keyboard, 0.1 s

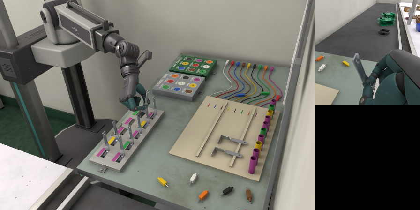R -83 592 812, 51 81 -30, -49 -2 -87, 0, tips 17 41 103, 20 52 102, 7 33 70, -8 28 64, -17 31 56. Base. Camera 1517, -4 57 82, 100 7 0

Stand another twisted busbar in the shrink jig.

> a1 r1 B -25 0 -0.1
